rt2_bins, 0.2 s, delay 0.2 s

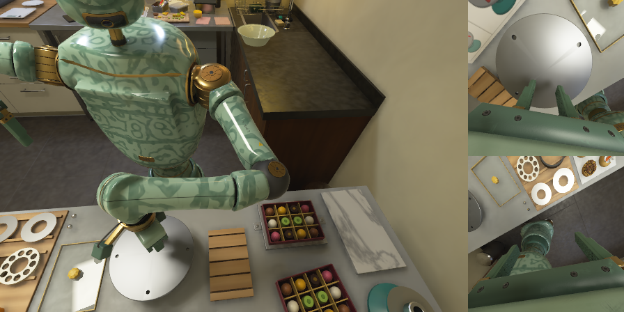R 343 -200 284, 0 0 -100, 0 -100 0, 110. L 452 168 106, 0 0 -100, -60 -80 0, 40. Base. Camera 624 374 659, -66 -7 -75, -16 99 4

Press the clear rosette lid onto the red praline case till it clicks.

0 128 128 128 128 128 128 0 143 94 126 128 128 100 162 128 128 128
